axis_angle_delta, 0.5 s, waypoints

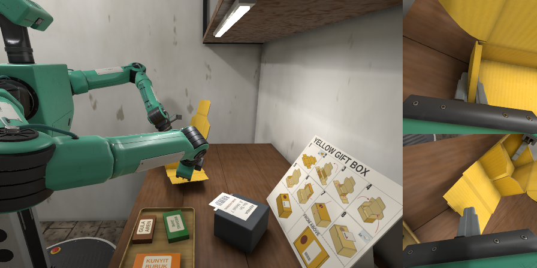R 578 -255 912, 5 65 -76, 44 67 60, 0. L 612 110 848, 50 -11 -86, 0 -99 13, 9. Base. Camera 454 -936 1277, 24 92 -31, 97 -25 0

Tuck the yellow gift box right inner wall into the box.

right position: 1.6 -1.9 -6.3; rotation: 0.13 -0.59 0.80 26.8
left position: 0.0 0.0 0.1; rotation: -0.98 0.17 -0.05 1.1; gripper: 0.0
base: 0.0 0.0 0.0
